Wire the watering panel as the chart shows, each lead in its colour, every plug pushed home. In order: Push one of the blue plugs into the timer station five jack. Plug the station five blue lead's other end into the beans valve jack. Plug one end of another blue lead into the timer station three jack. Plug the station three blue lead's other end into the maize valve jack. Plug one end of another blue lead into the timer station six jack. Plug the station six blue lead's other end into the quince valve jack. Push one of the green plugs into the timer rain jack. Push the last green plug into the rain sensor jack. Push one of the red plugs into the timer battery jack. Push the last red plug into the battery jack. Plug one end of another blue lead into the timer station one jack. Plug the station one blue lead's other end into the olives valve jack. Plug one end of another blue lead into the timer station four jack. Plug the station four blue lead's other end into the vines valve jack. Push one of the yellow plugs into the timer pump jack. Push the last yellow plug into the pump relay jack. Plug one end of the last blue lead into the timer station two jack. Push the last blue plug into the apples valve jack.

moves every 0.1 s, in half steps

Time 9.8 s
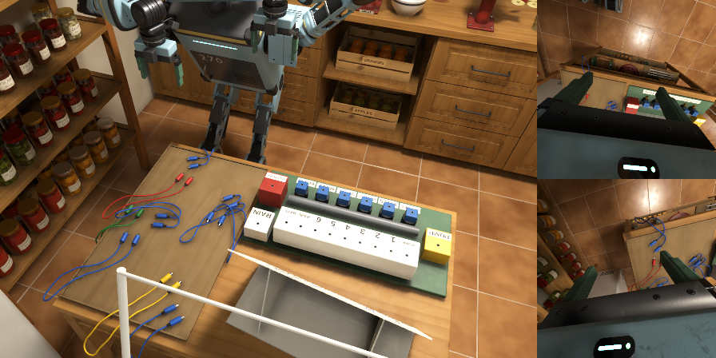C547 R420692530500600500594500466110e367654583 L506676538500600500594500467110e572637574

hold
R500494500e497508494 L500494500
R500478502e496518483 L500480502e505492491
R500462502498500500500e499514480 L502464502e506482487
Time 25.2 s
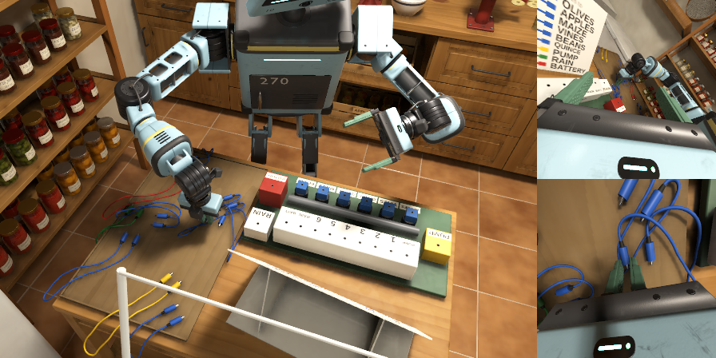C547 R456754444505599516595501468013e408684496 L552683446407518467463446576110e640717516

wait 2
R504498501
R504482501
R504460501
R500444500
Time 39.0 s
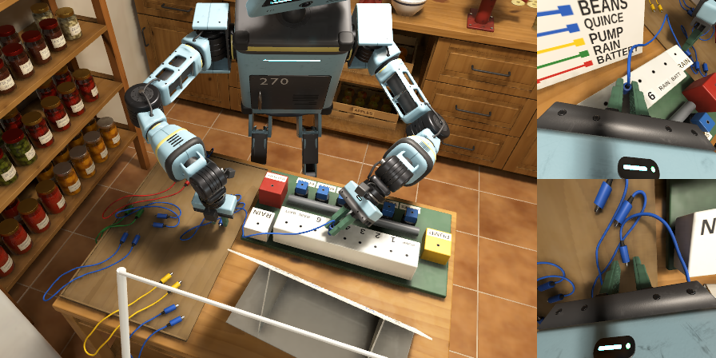C547 R466752440505598517596500473024e416686491 L540730418430563467457500590013e621714497

R502524502
R500510500
hold
hold
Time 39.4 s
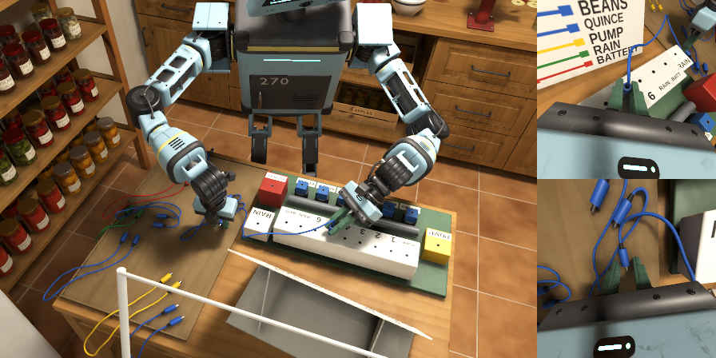C547 R466754440505599516596500473024e417687491 L540730418430563467457500590013e621714497

R500508500500498500476
hold
hold
hold
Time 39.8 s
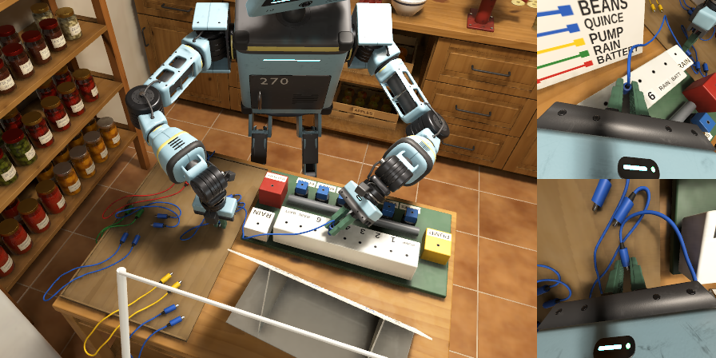C547 R466754440504599516596500473013e416687491 L540730418430563467457501590013e621714497

hold
R500506500
hold
hold
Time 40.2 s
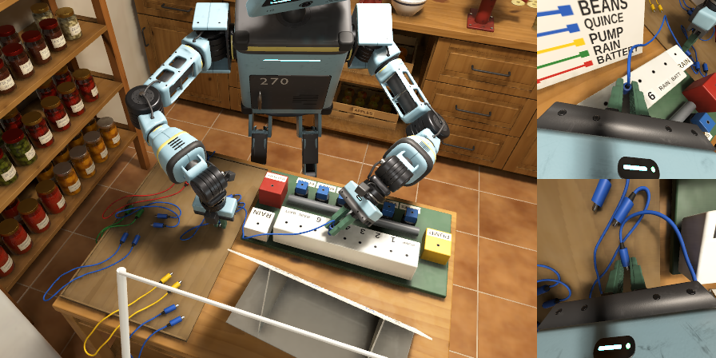C547 R466754440504599516596500474013e416687491 L540730418430563467457500590013e621714497

hold
hold
hold
hold
R498494500 L502514500
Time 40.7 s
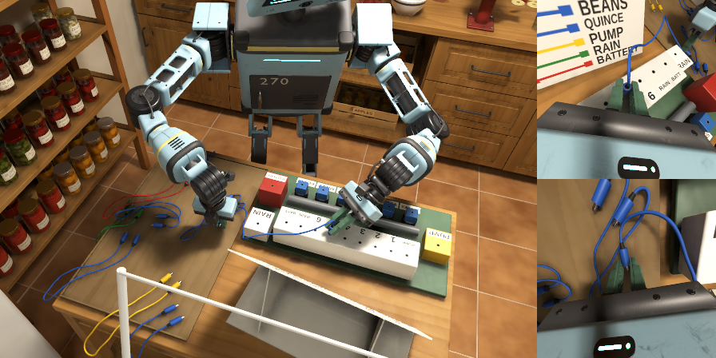C547 R466754441504599516596500474013e416687491 L540730418430563467457500590013e621714497

R498478500 L502518500
R500454498 L502520500
R502444498 L502524500
R500458498 L500524500
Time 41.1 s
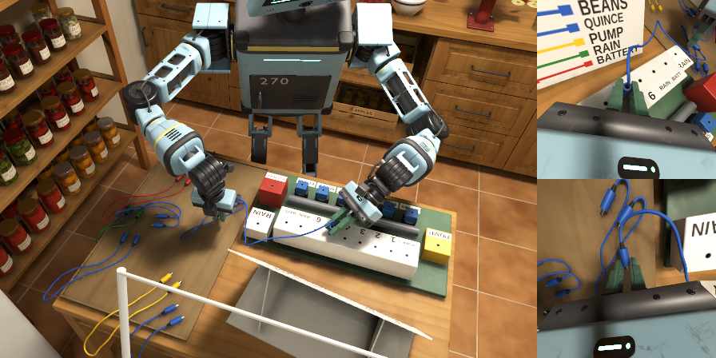C547 R466746441505599516596500474013e415684491 L540731418430563466457501590013e621714497

R500480498 L500524500
R500494498
L502518500
hold
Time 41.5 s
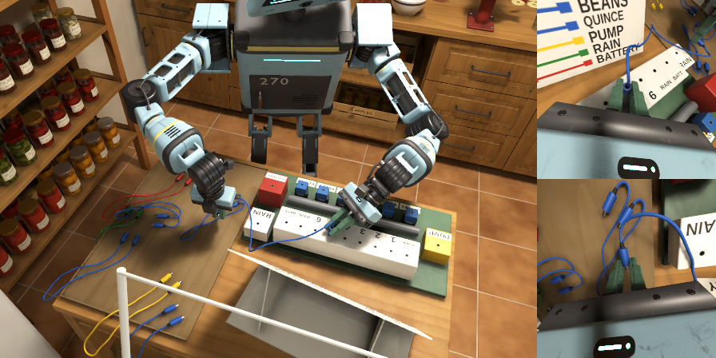C547 R466743441505599516596500474013e415682491 L540732418430563467457501590013e621714497

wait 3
R500502498
hold
hold
R500502498503546506500 L500510500
R500502498506590515500e502492498 L500504500502500496510
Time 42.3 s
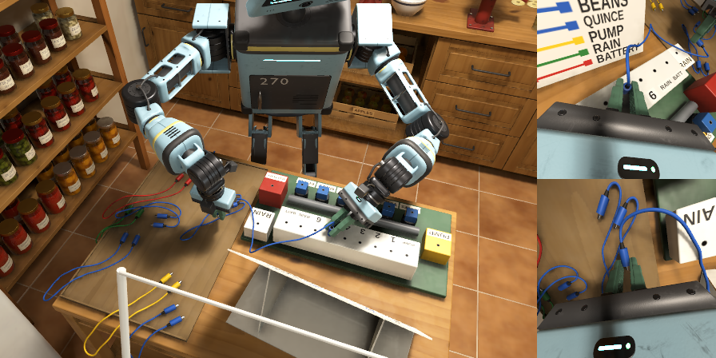C547 R465744440505598517588504452013e415683491 L540732418430564467457500590015e621714497

R500500498506606517500
R502498500506608517500 L502496500
R500500502506608519500 L509488505
R500498500504602517500 L517476510
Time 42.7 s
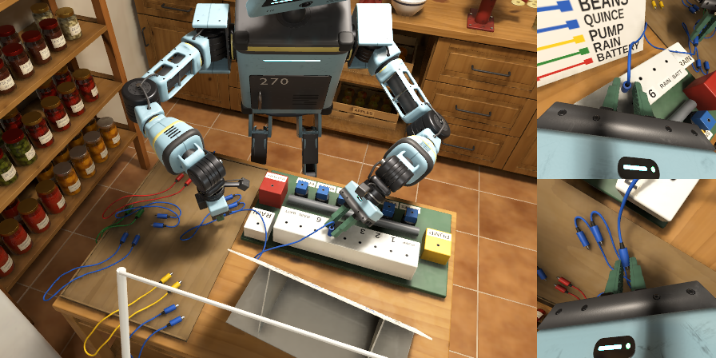C547 R466744440505598517526515405013e415681491 L541730418431565467457500590023e621714497

R504486502501566506500 L526456515
R505470507497528494500 L527440522
R509446511492512481500e463478523 L513422526
R512426518491512473500 L490414529500500500511
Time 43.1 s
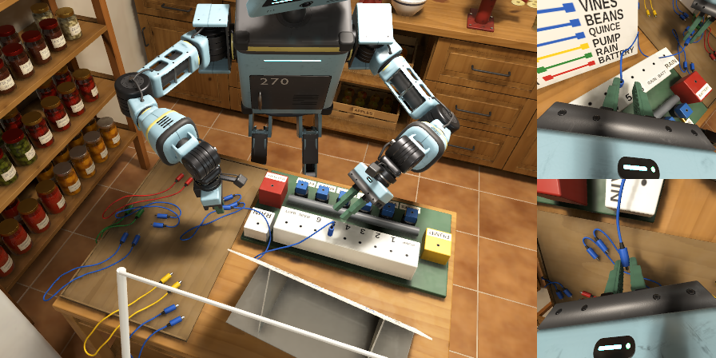C547 R467735442515598511504511401013e411679494 L545716423431564467457500590025e627709498

R514414518490516470500 L470412530502500502500
R514414520488516470500 L457420535503500506500
R516418518488516468500 L442442543508498515500
R516428520490516466500 L431464550511494524500
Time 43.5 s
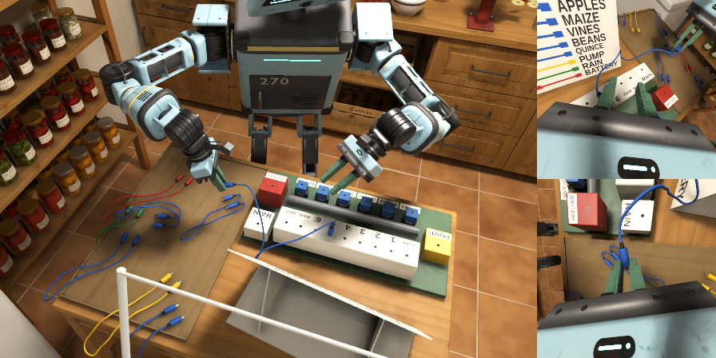C547 R471717446538592499493502400013e400675502 L534701431427560468456493589034e625704495

R516436520490516466500 L422482555514492530500
R516440520490516468500 L418486558514492534500
R514446520492514469500 L418490560514492534500
R514450518492514467500e464502546 L418490560516492534500
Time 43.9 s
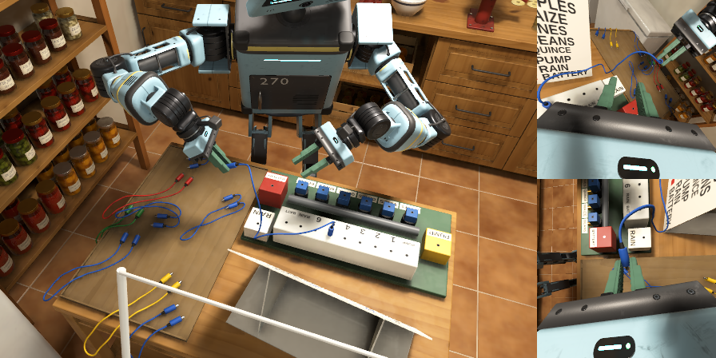C547 R474704450558581488481498402013e391676511 L517698444416544469455473585034e621711496

R514460518492514467500 L418492558516492534500
R514468520492512467500 L420492558516494534500
R514474520492512465500 L424490557514494532500
R514478518492512467500 L429490551512492530500
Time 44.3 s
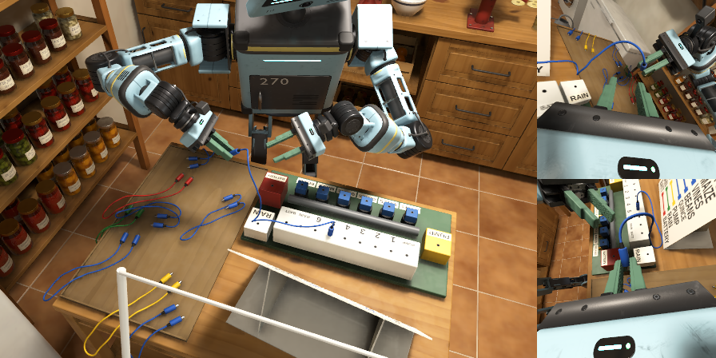C547 R477697454574563477471499404013e385678521 L500696457409525468460453579034e611723498

R521488511493510473500 L447494538509494521500
R528500504497508479500 L469496522506498513500
R529508496498504488500 L487498508503498506500
R521510495
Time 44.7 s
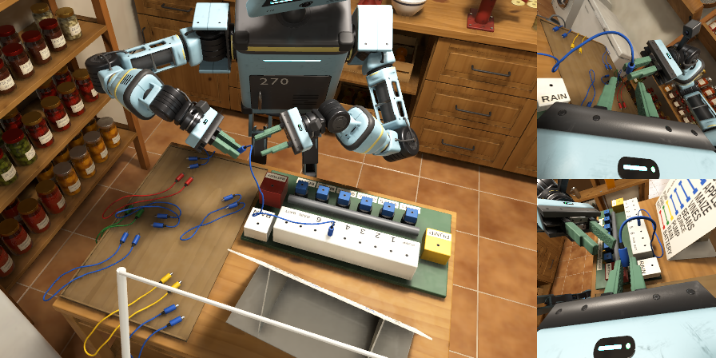C547 R482698455581552471467500406013e383681524 L493695461407518467462446576034e603729500

R510506497
hold
hold
hold
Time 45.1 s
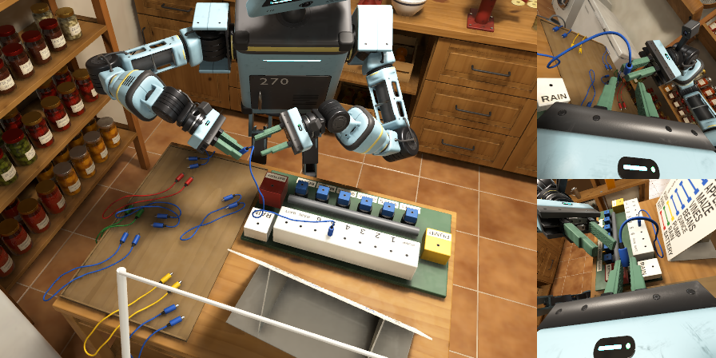C547 R483698455581552471467500406013e384681523 L493695461407518467462446576034e603730500

hold
hold
hold
hold
L493498495
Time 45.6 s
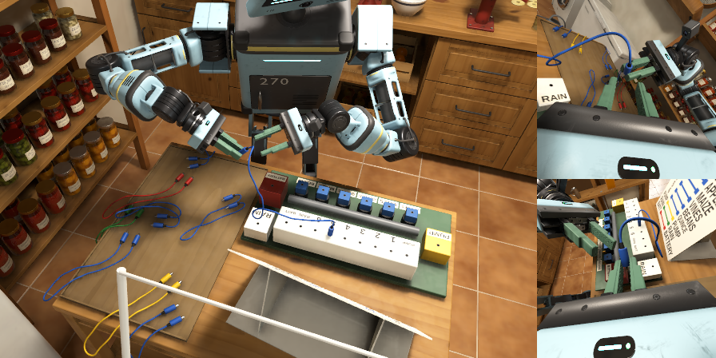C547 R483698455580552471467500406013e384681523 L493695461407518467462447576034e603730500

L481494488
L467490478
L457488470
L461492477e466482480
